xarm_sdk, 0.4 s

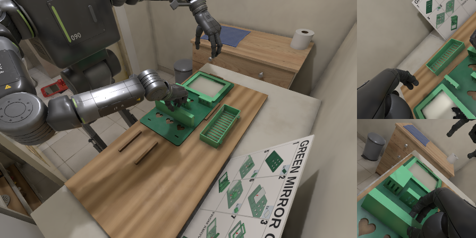R 399 74 940, 0 6 -100, -5 100 6, 12, tips 15 31 124, 24 58 125, 5 57 125, -10 43 56, -22 42 51. L 396 302 1077, 0 0 -100, -98 21 0, 80, tips 15 1 124, 24 -94 125, 7 -94 125, -10 -40 66, -22 -39 60. Base. Camera 748 -315 1440, -44 51 -74, 79 60 -6
right.set_servo_cartesian([398.8, 73.7, 939.5, 176.5, 0.0, -176.9])
right.set_gripper_position(106)
right.move_thumb(15.3, 30.8, 124.1)
right.move_index(24.0, 58.4, 125.1)
right.move_middle(5.4, 57.1, 125.1)
right.move_ring(-10.4, 43.0, 55.8)
right.move_little(-21.9, 41.6, 50.6)
left.set_servo_cartesian([396.4, 302.4, 1077.0, 179.7, -0.1, -101.9])
left.set_gripper_position(709)
left.move_thumb(15.3, 0.9, 124.5)
left.move_index(23.8, -94.0, 125.2)
left.move_middle(6.6, -94.3, 125.3)
left.move_ring(-9.9, -39.8, 66.1)
left.move_little(-21.7, -38.6, 59.8)
base.move(0.0, 0.0, 0.0)

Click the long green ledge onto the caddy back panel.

right.set_servo_cartesian([399.0, 73.6, 940.0, 176.8, -0.2, -176.8])
right.set_gripper_position(0)
right.move_thumb(16.7, 60.6, 112.2)
right.move_index(21.6, 45.9, 120.1)
right.move_middle(5.1, 42.9, 118.0)
right.move_ring(-10.6, 43.3, 55.6)
right.move_little(-21.5, 41.6, 50.5)
left.set_servo_cartesian([397.2, 303.0, 1076.5, 179.7, -0.1, -101.9])
left.set_gripper_position(708)
left.move_thumb(15.3, 0.8, 124.5)
left.move_index(23.7, -93.5, 125.1)
left.move_middle(6.6, -94.0, 125.3)
left.move_ring(-10.0, -39.8, 66.2)
left.move_little(-21.4, -38.6, 59.5)
